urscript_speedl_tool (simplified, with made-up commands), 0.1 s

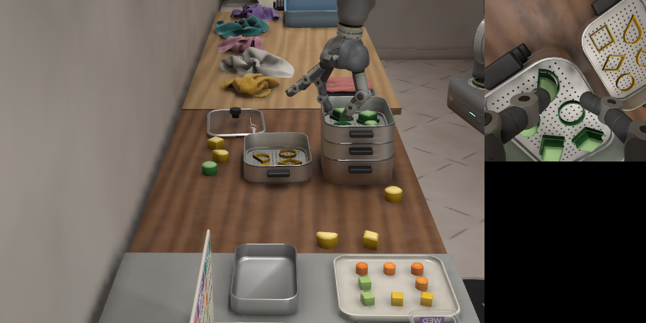R 219 598 1759, -11 99 5, -79 -12 60, 32, tips 0 -29 176, 30 121 160, 0 27 178, -30 123 158. Base. Camera 788, -1 39 92, 100 2 0

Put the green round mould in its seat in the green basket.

speedl(in_tool([0.140, 0.202, 0.005, 0.05, 0.11, 0.85]), a=5)
rq_move(174)
set_thumb([0.000, 0.000, 0.000])
set_index([0.000, 0.011, -0.002])
set_middle([0.000, 0.000, 0.000])
set_ring([0.000, 0.000, 0.000])
set_base([0.000, 0.000, 0.00])
